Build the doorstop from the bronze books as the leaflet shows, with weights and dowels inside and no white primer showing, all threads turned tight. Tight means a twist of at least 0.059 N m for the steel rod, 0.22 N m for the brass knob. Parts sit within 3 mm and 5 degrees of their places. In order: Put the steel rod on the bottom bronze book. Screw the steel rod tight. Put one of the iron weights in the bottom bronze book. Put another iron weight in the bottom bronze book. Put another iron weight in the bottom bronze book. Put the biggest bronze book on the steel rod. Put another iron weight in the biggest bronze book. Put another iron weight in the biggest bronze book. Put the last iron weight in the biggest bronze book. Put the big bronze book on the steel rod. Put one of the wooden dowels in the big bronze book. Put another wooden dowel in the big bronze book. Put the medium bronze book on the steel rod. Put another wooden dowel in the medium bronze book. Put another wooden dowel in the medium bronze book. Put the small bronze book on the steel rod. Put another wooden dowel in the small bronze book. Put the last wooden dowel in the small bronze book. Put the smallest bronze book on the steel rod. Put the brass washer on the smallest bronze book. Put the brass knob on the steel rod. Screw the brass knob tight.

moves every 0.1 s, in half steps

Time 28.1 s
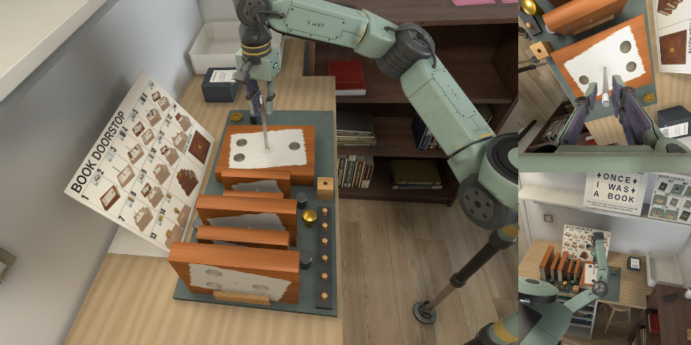C549 R490621408500600500407500536025e573596415

R502498501500390500500e499504502
R499500502500392500500e504494498
R499500502500392500500
R499500502500390500500
R499500502500392500500e501496498
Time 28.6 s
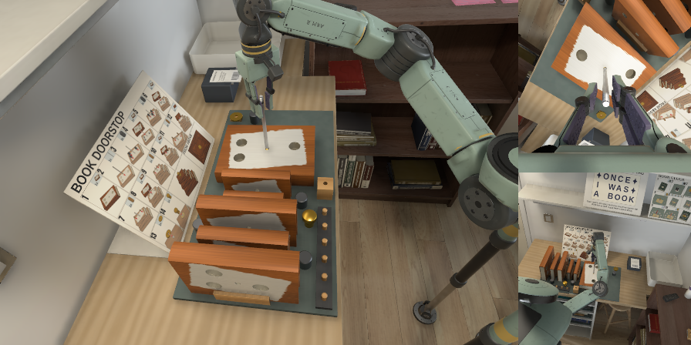C549 R490621408500600500420500439025e572597415

R499500502501390498500
R500498500503392500500
R498502499500398500476
R499502502500430500500
R499500502500468500500
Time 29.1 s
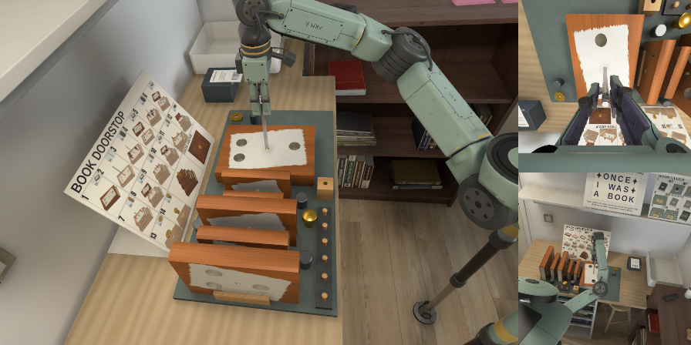C549 R490621408500600500490500401014e571599416

R500500500500490500500
R500500500
R502500501500500500500
hold
R500500500500508500500
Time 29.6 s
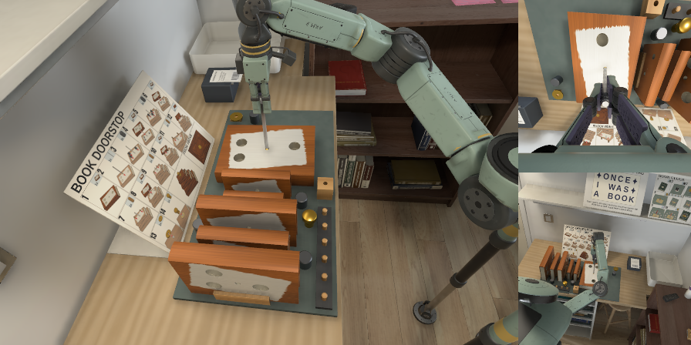C549 R490621408500600500492500400007e571599416

R500500500500546500500
R503500500500586500500
R503500500500608500500e512476494
R501500498500610500500
R501500498500610500500
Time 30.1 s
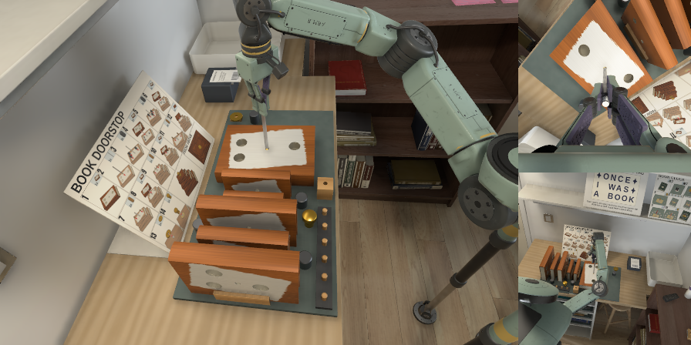C549 R490621408500600500419500441007e573595415

R501500498500608500500
R501500498500608500500
R501500498500612500500
R501500498500610500500
R500500497500612500500
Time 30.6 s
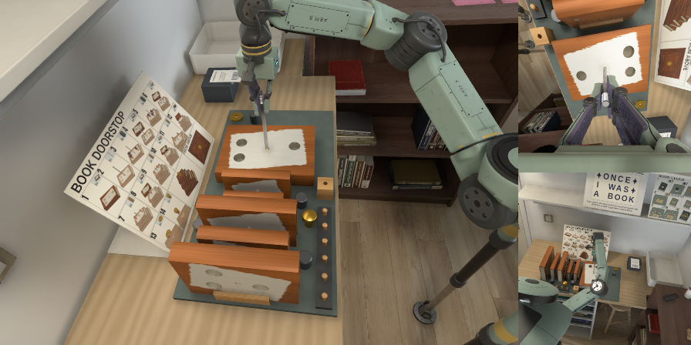C549 R490621408500600500407500537007e576590413

R500500497500612500500e505484491
R500500497500614500500e504492495
R500500497500612500500e503494497
R498500499500610500500e499502502
R498500499499612502500
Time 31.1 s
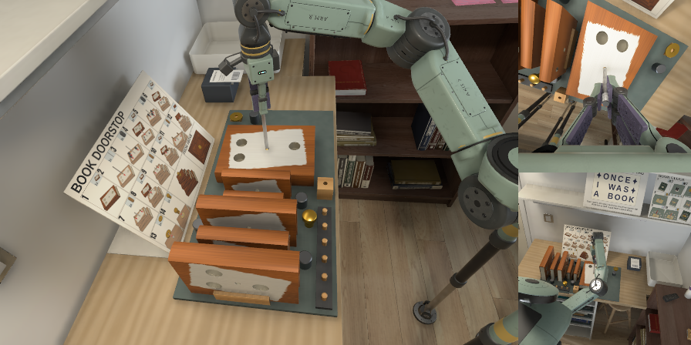C549 R490621408500600500485500599007e576587411

R498500499499612502500e499504502
R498500499499612502500
R498500499499610502500e500502500
R500500500499612502500e497504503
R500500500500612500500
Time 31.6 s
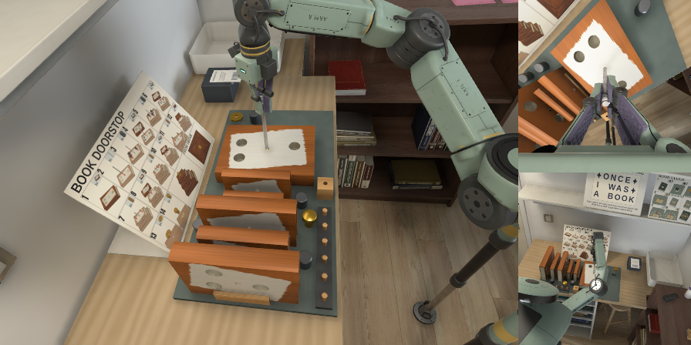C549 R490621408500600500578500563006e576587411

R500500500500610500500e499502502
R500500500499612502500
R500500500499610502500e497504503
R500500500500612500500
R500500500500610500500e499502502
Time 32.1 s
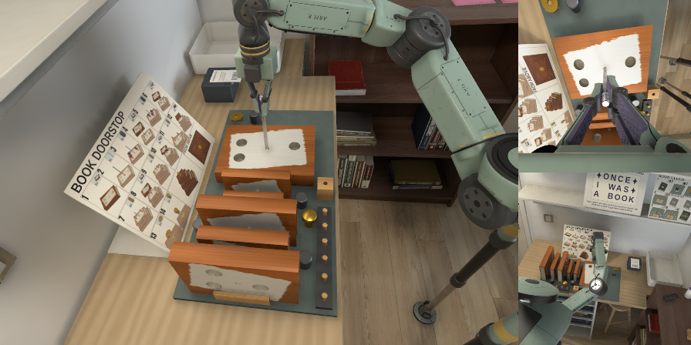C549 R490621408500600500594500466006e576587411

R502500501500612500500e500506503
R502500501500612500500
R502500501500604500500
R500500500500566500500
hold
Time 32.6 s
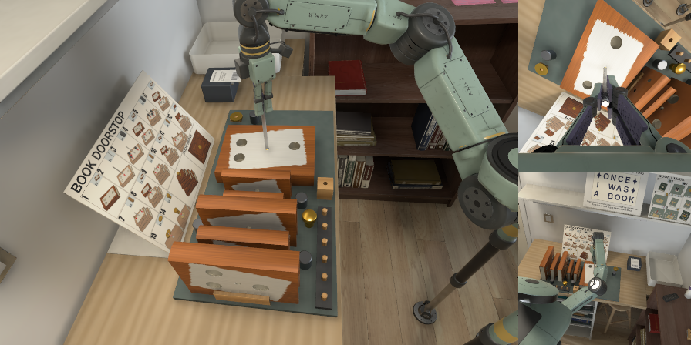C549 R490621408500600500539500408006e577584410

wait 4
R500502500
hold
hold
R500502500500496500518
R500502500500484500500
R500502500500448500500
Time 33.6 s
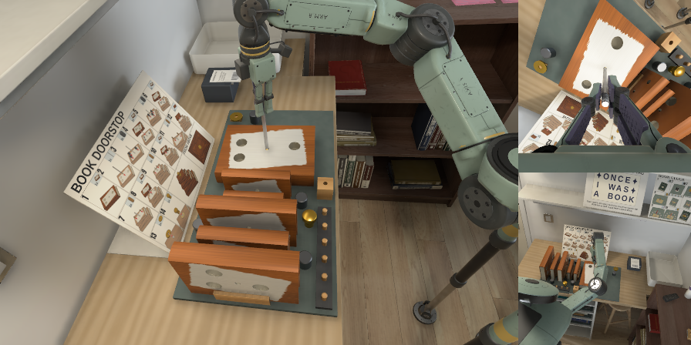C549 R490621408500600500548500412014e577585410

R500500500502410501500
R498500499500392500500
R498500499500390500500
R498500499500390500500
R500500497500392500500
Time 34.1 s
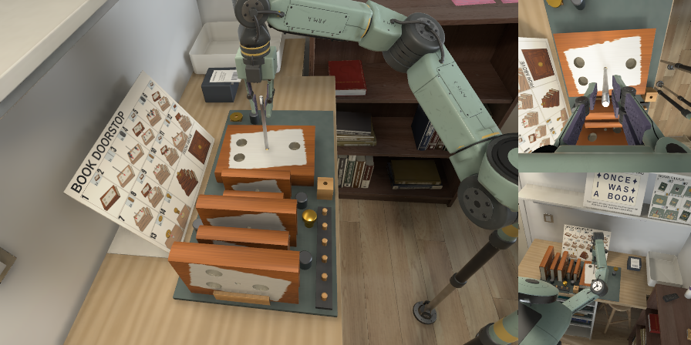C549 R489621408500600500600500492025e575590413

R501500498501392498500e490526510
R501500498500390500500
R500500500500390500500
R500500500500392500500
R501500498501392498500
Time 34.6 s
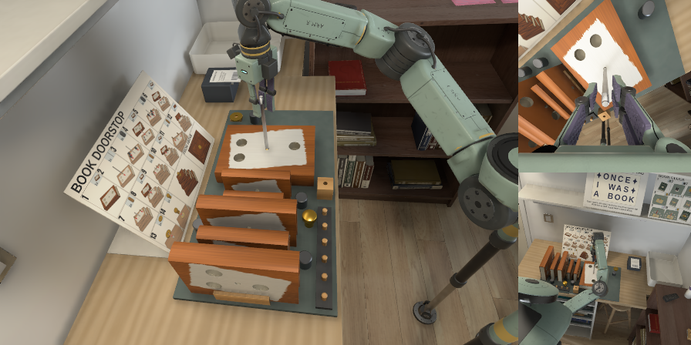C549 R490621408500600500559500580025e572596415

R501500498500394500500e503498500
R501502498500390500500
R503500500500390500500
R500500500500388500500e503496500
R502500501500390500500
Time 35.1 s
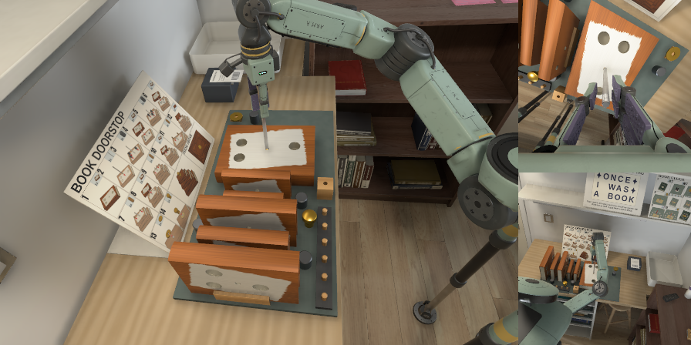C549 R490621408500600500462500592025e572597415

R503498500500392500500
R500502500500392500500e504496498
R499502502502392501500
R502498501502390501500
R502500501500390500500e500498500
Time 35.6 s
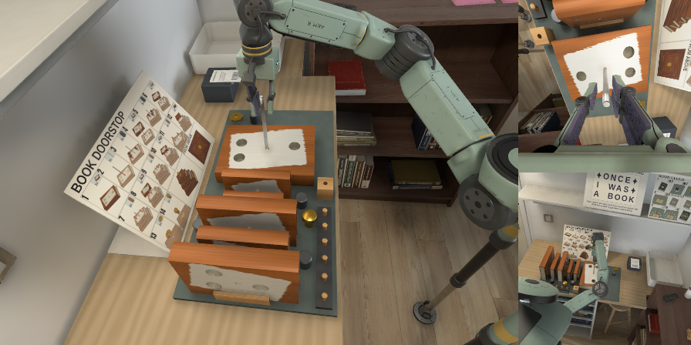C549 R490621408500600500401500517025e572598415

R500502503501390498500e503490497
R500498503501390498500
R499498502500392500500e498500499
R499502502500392500500e503494500
R500500500500390500500
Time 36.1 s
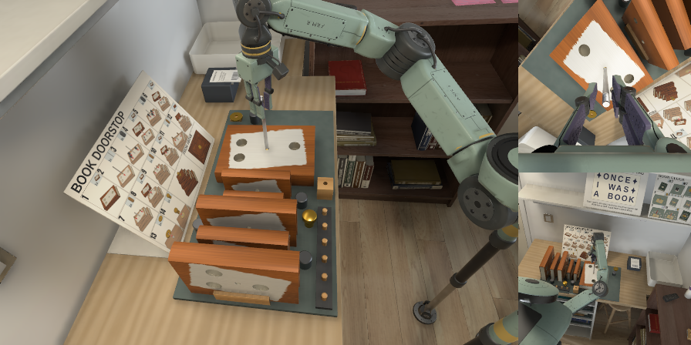C549 R490621408500600500434500425025e573597415

R498500499500390500500
R499502502501400498476
R499500502501432498500
R500498500500466500500
R500500500500488500500
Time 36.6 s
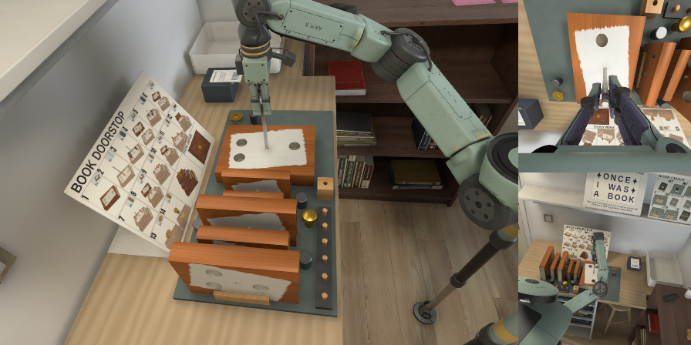C549 R490621408500600500492500400009e571599416

hold
hold
hold
hold
R500500500500546500500
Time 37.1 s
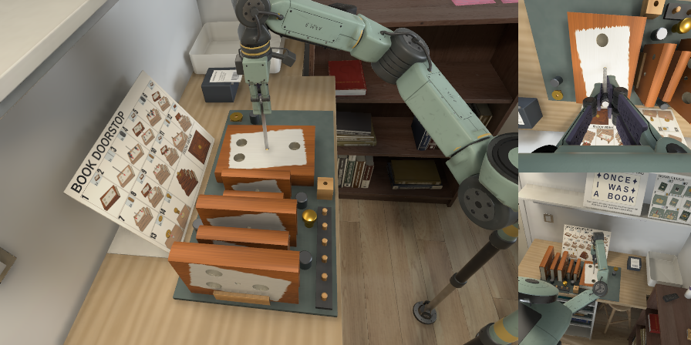C549 R490621408500600500488500401007e571599416

R502500501500592500500
R503500500502608501500
R501500498502610501500
R501500498500612500500
R501500498500612500500
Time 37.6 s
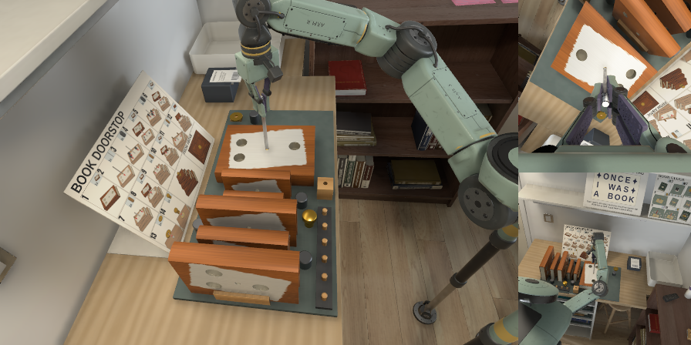C549 R490621408500600500409500458006e573595415

R501500498500612500500
R501500498500610500500e513474490
R501500498500610500500
R500500497500610500500
R500500497500612500500
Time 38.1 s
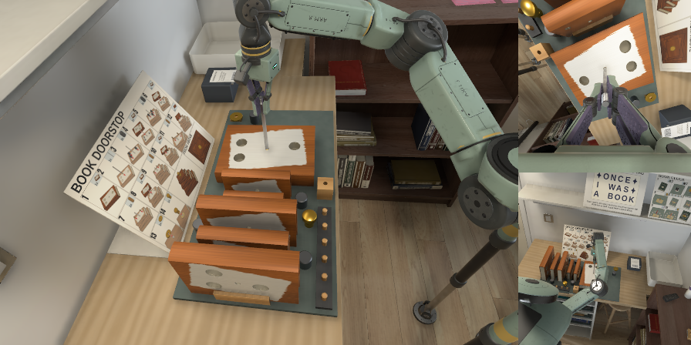C549 R490621408500600500418501557006e576589412

R500500497500610500500e505492497
R498500499500610500500
R498500499500610500500e500500500
R498500499502612501500e500504503
R498500499500610500500
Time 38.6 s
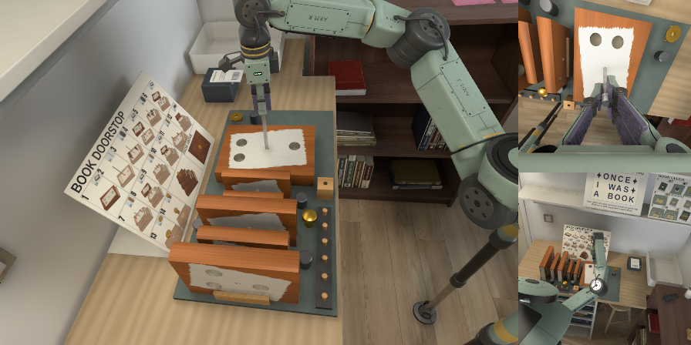C549 R490621408500600500507500600006e576588412

R498500499500610500500e498500499
R498500499500610500500e499506502
R500500500500610500500e497508503
R500500500500610500500
R499500502500612500500e501498498
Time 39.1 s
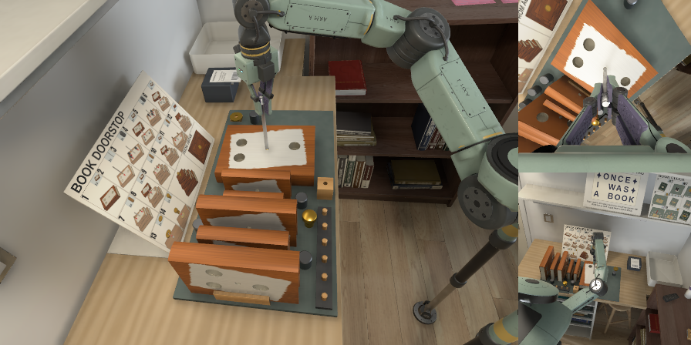C549 R490621408500600500589500546006e576587411

R499500502500612500500e500500500
R500500500500612500500e497506503
R500500500500612500500e500504503
R500500500500614500500
R502500501500612500500e501500498
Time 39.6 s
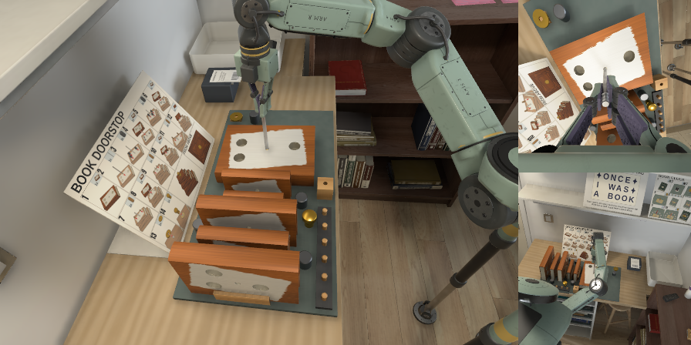C549 R490621408500600500584500446006e576587411

R502500501500610500500
R502500501500602500500
R500500500500566500500e505490497
R500500500
hold
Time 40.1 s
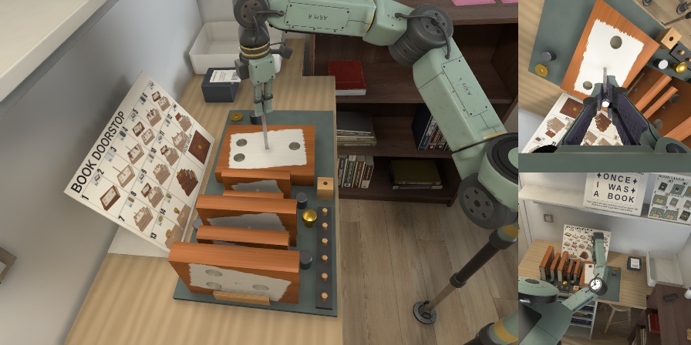C549 R490621408500600500539500408006e576586410

hold
R500500500500494500518
R500500500500484500500
R500500500500448500500
R498502499500414500500
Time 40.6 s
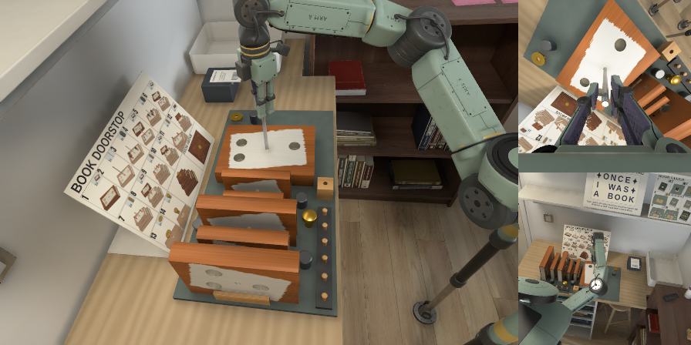C549 R490621408500600500562500422024e576587411

R498502499500396500500
R498500499500394500500
R501500498500394500500
R500500500500394500500
R500500500500396500500
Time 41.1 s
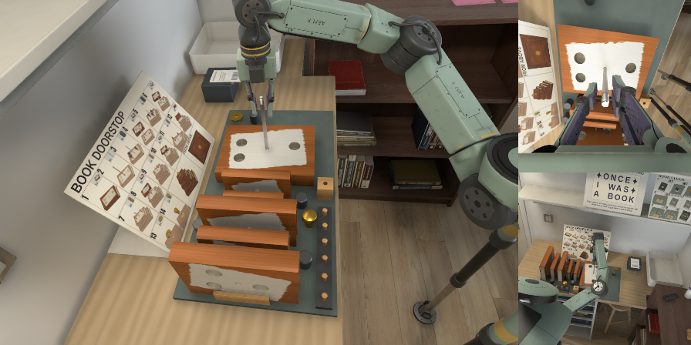C549 R490622408500600500600500508025e574592414

R500500497500396500500
R501500498501396498500
R501500498502394501500e489524507
R501500498500394500500
R500502500500394500500e500498500
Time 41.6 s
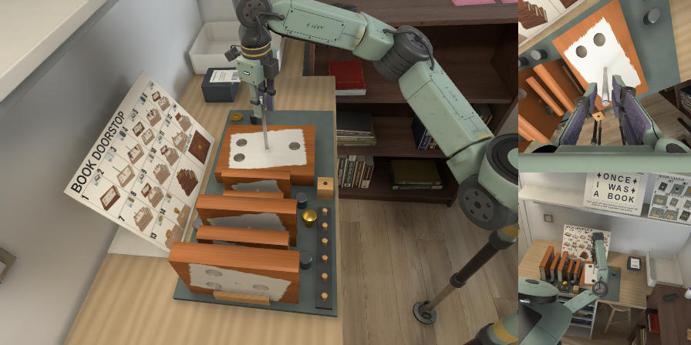C549 R490622408500600500549500587025e572598415

R500500500501396498500
R503500500500394500500
R501500498500394500500e504498501
R502502501500396500500
R503498500500394500500
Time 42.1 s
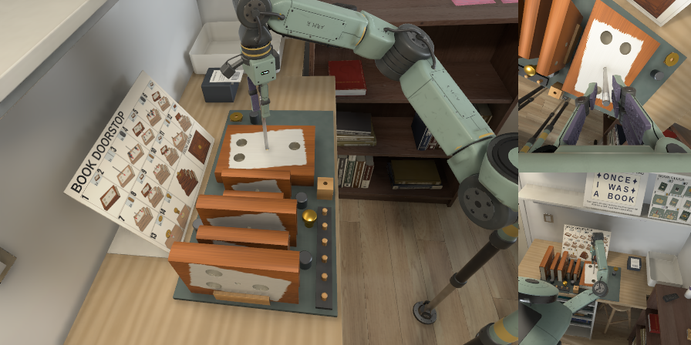C549 R490621408500600499455500589025e572597415

R500500500500394500500e503492497
R499500502500394500500
R502498501502400501476
R500500500500434500500
R502502501501470498500
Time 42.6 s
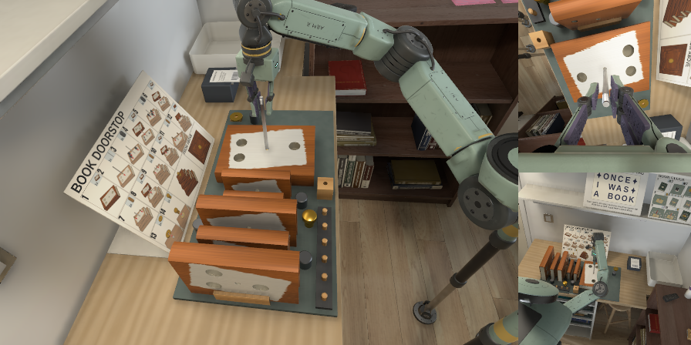C549 R490622408500600500405500530016e572598416

hold
R500500500500498500500
hold
hold
hold
